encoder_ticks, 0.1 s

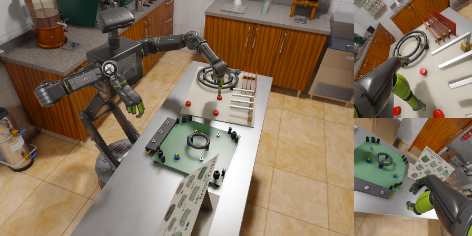R joints 132 67 -99 115 89 -85 48, 439 -286 1166, 0 0 -100, 100 0 0, 28, tips 16 25 124, 24 69 125, 7 69 125, -10 41 66, -22 39 60. L joints 110 25 -119 62 95 -111 147, 554 312 1023, 4 0 -100, 49 -87 2, 96, tips 15 22 117, 21 -116 118, 4 -116 120, -13 -117 116, -29 -113 96. Torso joints 406. Base. Camera 1129 -939 1948, -43 62 -65, 80 59 3
3544,2812,920,3354,3065,1083,2591,28,16,25,124,24,69,125,7,69,125,-10,41,66,-22,39,60,3295,2337,696,2749,3123,781,3725,96,15,22,117,21,-116,118,4,-116,120,-13,-117,116,-29,-113,96,406,0,0,2048

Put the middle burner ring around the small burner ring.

3543,2814,919,3352,3065,1084,2588,28,16,25,124,24,69,125,6,69,125,-10,41,66,-21,39,60,3295,2333,696,2745,3123,780,3725,96,15,23,117,21,-117,118,4,-117,119,-13,-117,116,-29,-114,96,406,-11,33,2053
